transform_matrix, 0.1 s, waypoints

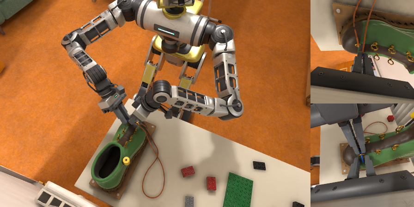R 489 1 110, 23 63 -74, 95 2 31, 16. L 485 34 121, 29 -42 -86, 95 1 31, 4. Base. Camera 793 255 862, -48 -20 -85, -43 90 3
right matrix: -0.214 0.950 0.226 0.489 0.773 0.023 0.635 0.001 0.598 0.310 -0.739 0.110; gripper: 0.016
left matrix: 0.125 0.950 0.286 0.485 0.909 0.006 -0.417 0.034 -0.398 0.312 -0.863 0.121; gripper: 0.004
base: 0.000 0.000 0.000

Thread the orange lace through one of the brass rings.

right matrix: -0.214 0.950 0.226 0.489 0.773 0.023 0.635 0.000 0.598 0.310 -0.739 0.111; gripper: 0.000
left matrix: 0.125 0.950 0.286 0.485 0.909 0.006 -0.416 0.035 -0.397 0.312 -0.863 0.121; gripper: 0.000
